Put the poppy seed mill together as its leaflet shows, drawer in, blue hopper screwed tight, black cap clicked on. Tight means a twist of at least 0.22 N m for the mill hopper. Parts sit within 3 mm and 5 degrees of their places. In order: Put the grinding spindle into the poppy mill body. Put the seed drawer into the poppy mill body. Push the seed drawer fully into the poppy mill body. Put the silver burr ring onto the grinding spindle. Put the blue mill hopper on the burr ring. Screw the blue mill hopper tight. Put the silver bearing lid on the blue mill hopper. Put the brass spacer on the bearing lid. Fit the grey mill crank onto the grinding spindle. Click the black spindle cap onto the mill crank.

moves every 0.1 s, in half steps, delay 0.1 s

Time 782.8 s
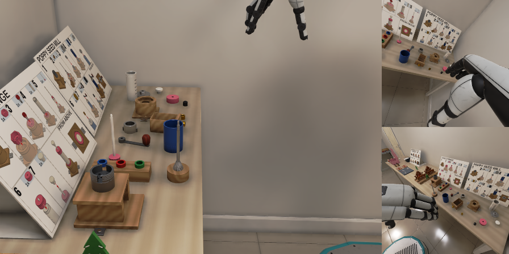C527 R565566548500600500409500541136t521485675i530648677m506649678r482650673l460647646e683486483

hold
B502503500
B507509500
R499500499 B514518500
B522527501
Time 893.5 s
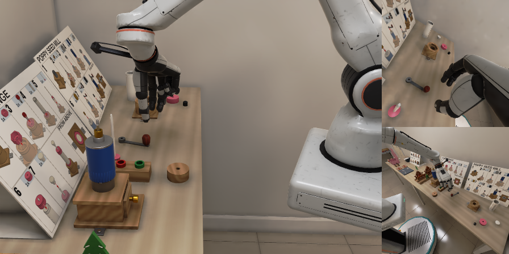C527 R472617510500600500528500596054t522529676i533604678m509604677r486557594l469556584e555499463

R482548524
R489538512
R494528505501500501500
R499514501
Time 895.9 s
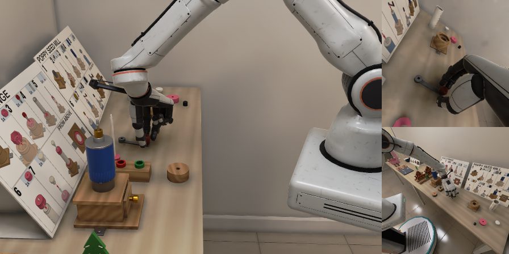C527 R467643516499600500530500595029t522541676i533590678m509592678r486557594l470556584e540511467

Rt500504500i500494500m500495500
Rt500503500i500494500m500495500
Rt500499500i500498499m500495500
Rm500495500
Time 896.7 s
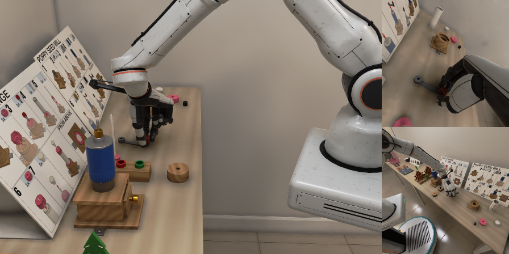C527 R467643516499600500530500595019t522543677i534584678m509583678r486557594l470556584e540511467

Rr500500496l501500496
Rr500500496l501501496
Rr500500496l501501496
Ri498493498r500500496
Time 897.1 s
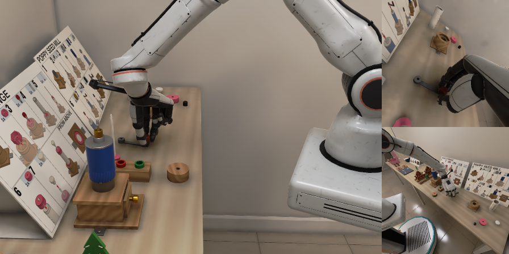C527 R467643516499600500530500595016t521546676i534583678m509582677r486557589l470556579e540511467

Rr500501496l500501497
Rr500501496l500501497
R501496501
R503482500r499501497l500501497
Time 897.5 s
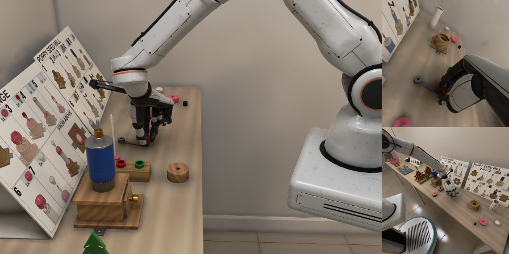C527 R467643516499600500530500595016t521545676i533583678m509582677r486558583l470558575e540511467

R507466496500498500500
R524452481r499502498l500501498
R542442466500496500500
R551426446500494500500t501512497i499492497m500494498r500502498l500501499
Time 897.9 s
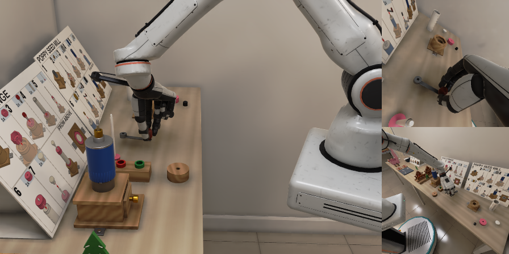C527 R470635513499600500529500596016t521546676i533583678m509582677r486559581l469559573e544507466

R553414431500492500500t502514496i499491497m500493497
R548408419499490499500t502516496i498490497m499492497
R542408415499488499500t502518495
R533410414499488499500
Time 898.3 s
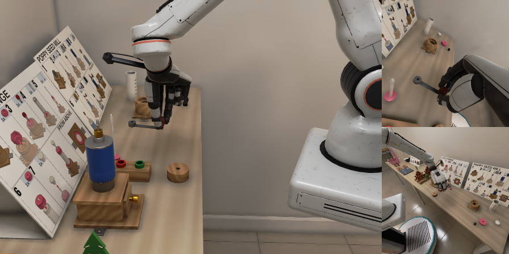C527 R481617498498600501522500598015t521545676i534583678m509582677r486560579l469560572e562495459

R526410409497488497500t502517495i498490496m500493497
R519410408497488497500
R511410407497488497500
R503412404496486498500
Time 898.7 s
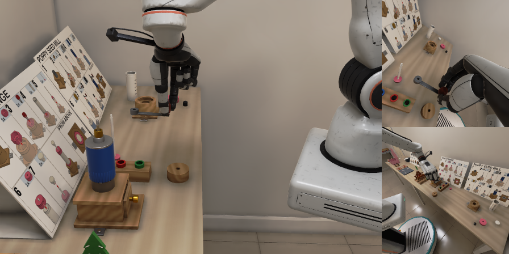C527 R485597478498600501513499599015t521546676i533583678m509581677r486560579l469560572e579488453

R496416402496486498500
R486420400497488497500
R476426398497490497500
R466444402496490498500
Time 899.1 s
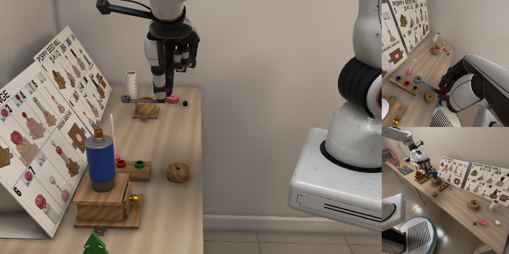C527 R484579456499600500504500600015t521546676i533583678m509581677r486560579l469560572e585487451

R460462410497492500500
R458490433497494500500
R463514455497496500500
R477526477
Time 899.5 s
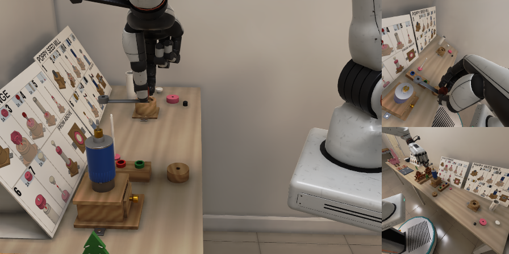C527 R475574439499600500499500600015t521546676i533583678m509581677r486560579l469560572e577489445

R491526492497498500500
R499516499
hold
Rt501514496i499491497m500495498r499501500
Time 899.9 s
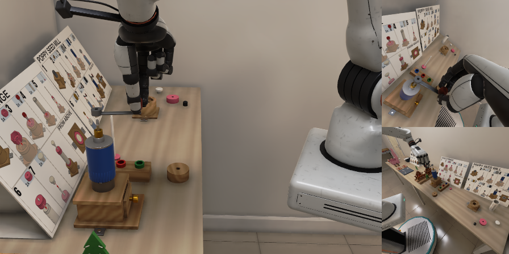C527 R473578437500600499498501600015t521546676i533583678m509581677r486560579l469560572e572491443

R501498501t501511497i499492497m500496498
R501498501499500501500
hold
R503502503t501512497i498493498
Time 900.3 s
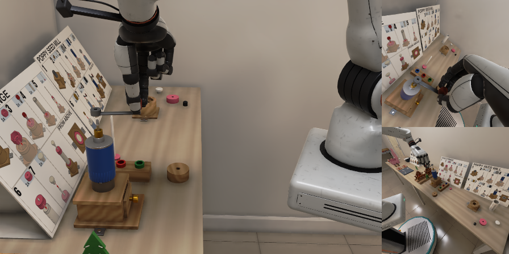C527 R473578437499600498497502600016t521545676i534583678m509582677r485561579l469560572e573491443

R504510502500502503500
R503516500
R503518500
R501516501501500501500
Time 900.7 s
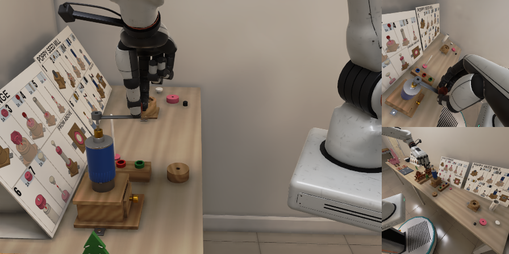C527 R473581437498600498498502600016t521545676i534583678m509582677r485561580l469560572e573491443

R503514503
R503510503
R501504501
hold
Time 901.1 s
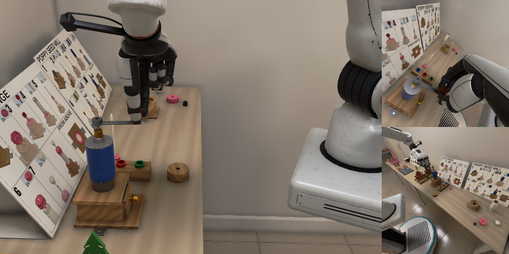C527 R473584437498600499498501600016t521545676i534583678m509582677r485561580l469560572e572491443

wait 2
R503500500
R501502504500496500500
R499504520500476500500
R497502535500454500500
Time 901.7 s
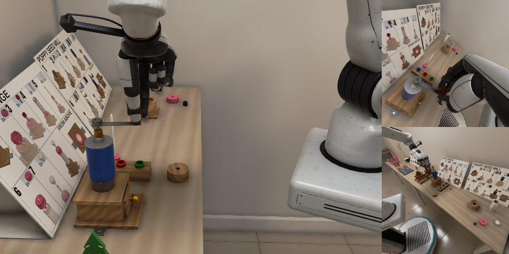C527 R472585437498600499497501600016t521545676i534583678m509582677r485561580l469560572e572491443

R492500542499444501500t502513497i498491497
R488498540499442501500t502515496i498490497m500495498
R482496537501442501500t502516495i498489496m500494498
R478496536500442503500t502517495
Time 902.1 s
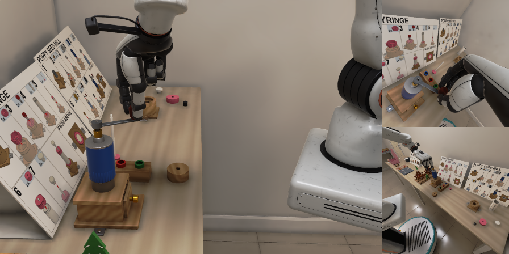C527 R470586445499600498460502592016t521546676i534583678m509582677r485561580l469560572e582488448

R476498533500442503500
R474498531500444503500
R470496527500444503500
R468496524498444504500
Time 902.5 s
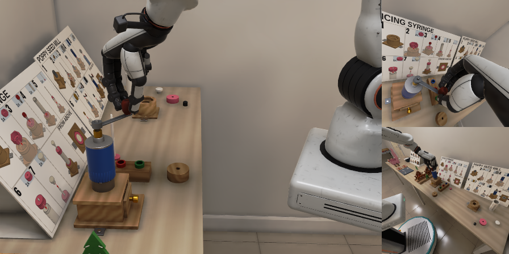C527 R465586452501600499425501566015t521546676i534583678m509582678r485561580l468560572e589486453

R468496518498446504500
R469496514500452503500
R470496511500458503500
R471498507498460504500
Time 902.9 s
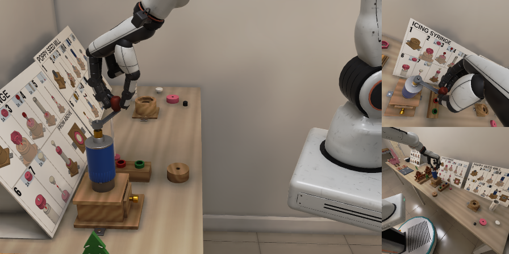C527 R457586456502600499405502531015t522546676i534583678m509582678r485561580l468560572e587486454

R473498506498460504500
R473496503498460504500
R470496500497460503500
R472498498499460501500
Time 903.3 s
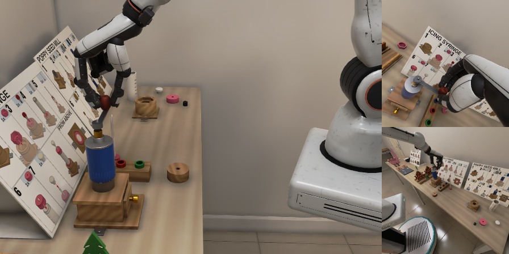C527 R451586456501600500400501501015t522546676i534583678m509582678r485561580l468560572e582488456

R486500499499480501500
R505502503497506503500
R518502502497520503500t502515496
R521504503499522501500t501512497i498491497m500496498
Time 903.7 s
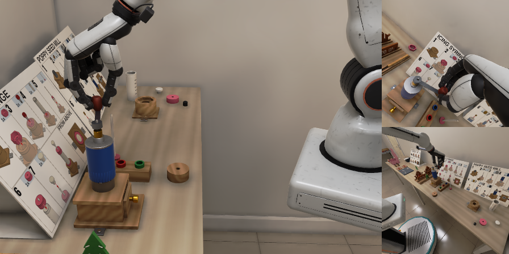C527 R447586456501600499401501487015t521546676i534583678m509582678r485561580l468560572e577489457

R518504502500522500500t502514496i498490497m500495498
R518504502501522501500t502516495
R514500501501516501500t502517495i498489496m499494498
R506498500
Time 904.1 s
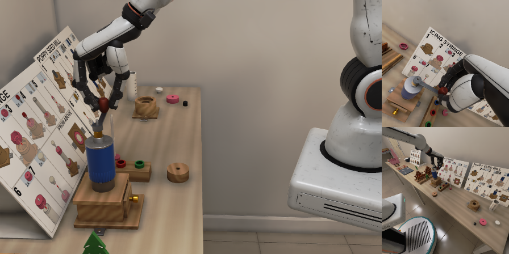C527 R451588457500600498400500504015t521546676i534583678m509582678r485561580l468560572e582488456

hold
Rt502512497i498491497m500496498
Rt502509498i498493498m500497499
Rt501504499i499497499m500499499
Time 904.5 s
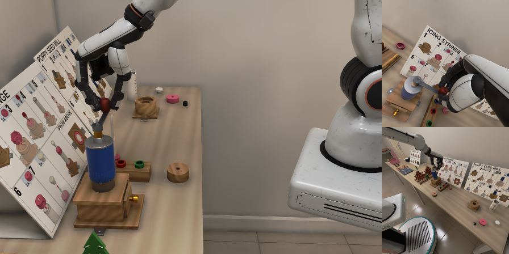C527 R452588457499600499400499507015t521546676i534583678m508582678r485561580l468560572e582487456

R504496502t500501500i501500500m500501500
R504494502t500499500i500501500m500501500
R503492500t500499500i500502500m500502500
R503482500t500498500i499502500m500502500
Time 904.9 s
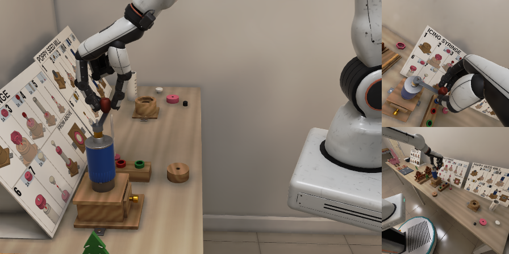C527 R452587457499600499400500507018t521544677i534584678m508583678r485561580l468560572e583487456

R501468501t500496500i500505500m500505500r500500501l500500501
R503458503t500492500i500510500m500512500r500500504l500499502
R505456506499502499500t500494500r500499506l501497507
R511464525499508499500t500498500m500506500r501495507l502497509
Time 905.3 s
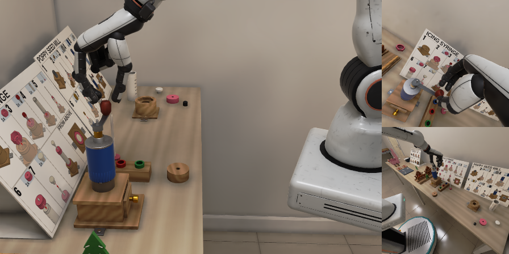C527 R452582457499600499400499507029t521539677i534590678m508589678r485561581l468559573e585487456

R517476549500512500500r500497508l501499505
R527492578500520500500r500499506l500500504
R535504603500530500500r500501504
R539518615501538501500m501500500r500500503
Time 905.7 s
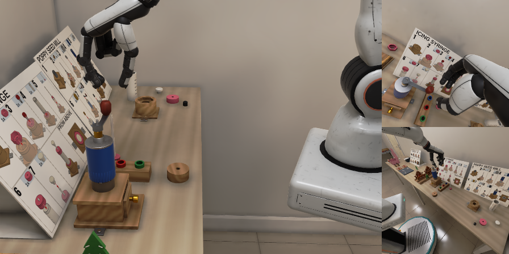C527 R455577467499600498401500516037t521537677i534596678m508596678r486557591l469557581e589486456

R540526620503542500500l501499502
R540534617503546500500
R542536618504550502500
R540538617506554500500
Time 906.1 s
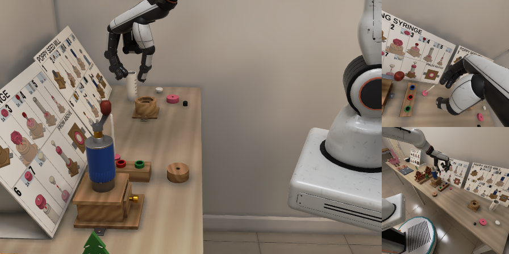C527 R464582492498600498411499546037t521537677i534596678m509596678r486557594l469556584e592486458

R539540615504556499500
R539546615504558499500
R538544614507558499500
R538546614507560499500
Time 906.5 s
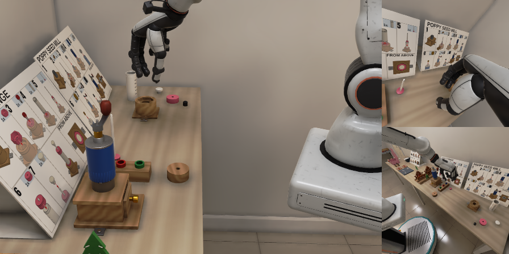C527 R472591517497600499438499578037t521537677i534596678m509596678r486557594l469556584e588487461

R538548614507560499500
R538550614507560499500
R536548613507558499500
R536550613507556499500
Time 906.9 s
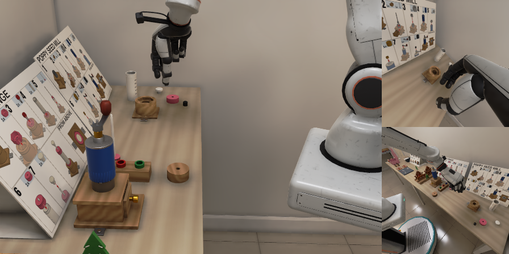C527 R481601542497600502478497597037t521537677i534596678m509596678r486557594l469556584e577490468

R536552613504554499500
R536556610504552499500
R536556610506550497500
R535558605506544497500
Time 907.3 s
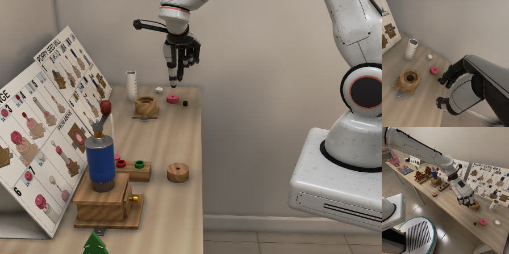C527 R489613567499600504518496598037t521537677i534596678m509596678r486557594l469556584e563498481

R532558602504538499500
R529556587504530499500
R522552566504522499500
R515544540504516499500
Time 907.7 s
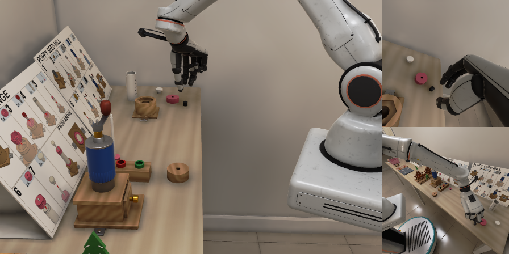C527 R496625589502600505545495589037t521537677i534596678m509596678r486557594l469556584e554511495

R507534520504510499500
R504518507503504500500
hold
hold
